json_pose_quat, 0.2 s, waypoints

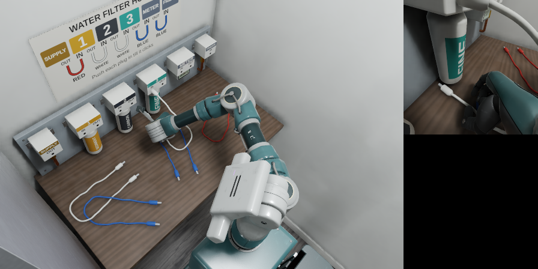R 650 -236 798, 46 6 -89, 11 -99 -1, 12, tips 17 28 106, 17 66 108, 7 44 74, -10 40 66, -21 39 60. Base. Camera 29 258 1916, 34 -45 -83, -71 -70 9
{"arm": {"position": [0.650, -0.236, 0.798], "rotation": [0.017, -0.970, -0.054, -0.238], "gripper": 0.012, "thumb": [0.017, 0.028, 0.106], "index": [0.017, 0.066, 0.108], "middle": [0.007, 0.044, 0.074], "ring": [-0.010, 0.040, 0.066], "little": [-0.021, 0.039, 0.060]}, "base": [0.000, 0.000, 0.000]}

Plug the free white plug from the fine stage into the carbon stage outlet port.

{"arm": {"position": [0.664, -0.237, 0.790], "rotation": [0.022, -0.967, -0.071, -0.246], "thumb": [0.018, 0.027, 0.107], "ring": [-0.010, 0.040, 0.065], "little": [-0.021, 0.039, 0.059]}}
